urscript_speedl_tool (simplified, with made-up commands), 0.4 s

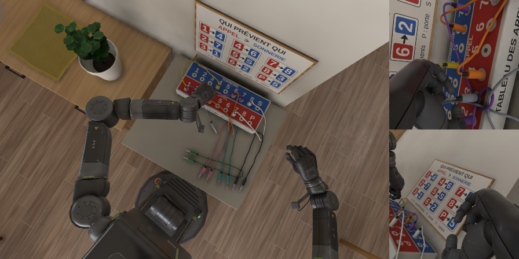R 361 852 55, -35 60 72, -27 -80 54, 10, tips 17 29 106, 18 65 108, 6 43 74, -10 41 66, -21 39 60. L 34 951 314, -23 87 45, -89 0 -45, 11, tips 17 -29 106, 18 -65 108, 6 -44 73, -10 -40 66, -22 -39 60. Base. Camera 1050, 0 99 15, 100 0 0

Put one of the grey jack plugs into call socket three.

right: speedl(in_tool([0.000, 0.000, 0.000, 0.00, 0.00, 0.00]), a=5)
right: rq_move(227)
right: set_thumb([0.000, 0.000, 0.000])
right: set_index([0.000, 0.000, 0.000])
right: set_middle([0.000, 0.000, 0.000])
right: set_ring([0.000, 0.000, 0.000])
right: set_little([0.000, 0.000, 0.000])
left: speedl(in_tool([0.003, -0.001, 0.004, 0.00, 0.00, 0.00]), a=5)
left: rq_move(240)
left: set_thumb([0.000, -0.010, 0.000])
left: set_index([0.000, 0.010, 0.000])
left: set_middle([0.003, 0.002, 0.002])
left: set_ring([0.000, 0.000, 0.000])
left: set_little([0.000, 0.000, 0.000])
set_base([0.000, 0.000, 0.000])
